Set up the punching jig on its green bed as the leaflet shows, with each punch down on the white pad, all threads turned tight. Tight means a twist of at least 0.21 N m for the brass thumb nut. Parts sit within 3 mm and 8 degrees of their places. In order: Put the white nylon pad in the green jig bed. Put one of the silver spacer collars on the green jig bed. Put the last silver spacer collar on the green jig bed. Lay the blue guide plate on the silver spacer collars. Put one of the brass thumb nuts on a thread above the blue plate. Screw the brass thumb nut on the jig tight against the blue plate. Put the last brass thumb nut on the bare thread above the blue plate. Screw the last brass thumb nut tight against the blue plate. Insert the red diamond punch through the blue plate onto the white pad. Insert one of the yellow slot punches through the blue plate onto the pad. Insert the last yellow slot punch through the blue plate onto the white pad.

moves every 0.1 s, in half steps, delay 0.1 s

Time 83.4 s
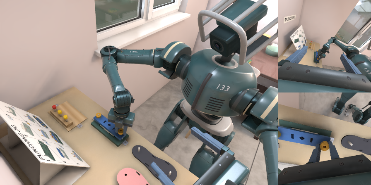C541 R489681379500600500597500478027e468620451 L521587303443518580576473560110e601628285

hold
hold
R498502498
hold
R498502498500508500500
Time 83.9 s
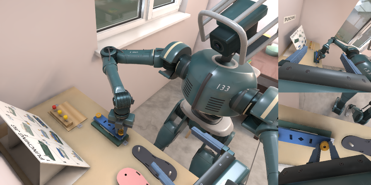C541 R489682379500600500597500478027e468621451 L521587304443518580576473560110e601628285

R498502498500550502500
R498502498500596502500
R498502498500618502500e500502500
R498502498500622502500
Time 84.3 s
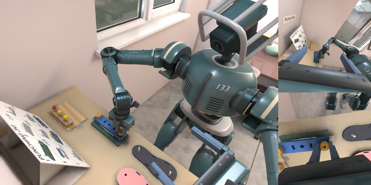C541 R489682379500600500577500436027e468622451 L521587304443518580576473560110e601628285

R498502500502624502500
R498502500502624502500
R498502498500624502500
R498502498500624502500
